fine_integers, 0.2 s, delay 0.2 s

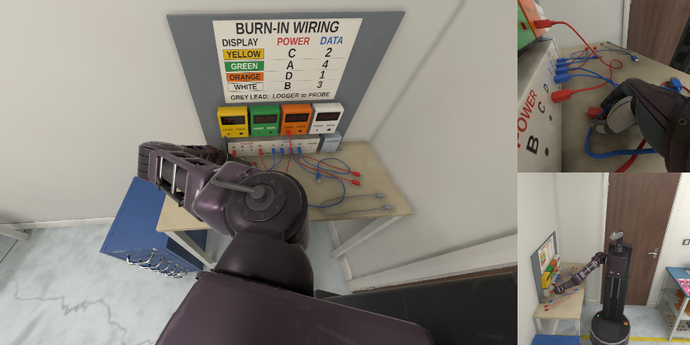R 200 -560 12, -29 -64 -72, -91 41 0, 15, tips 14 20 104, 13 59 105, 5 36 63, -8 33 55, -18 33 50. Base. Head -78 52. Camera 67 -76 605, 13 -60 -79, -98 -21 0
20010,-55974,1214,13190,-20519,5394,1458,1357,2048,10406,1255,5917,10527,512,3614,6255,-813,3348,5529,-1785,3275,5002,0,0,0,-13604,9092

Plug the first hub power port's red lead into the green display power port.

19976,-56030,977,13229,-20529,5433,934,1184,2340,10508,1260,5411,10525,503,3631,6282,-816,3353,5486,-1778,3279,4944,4,-8,-1,-13600,9092
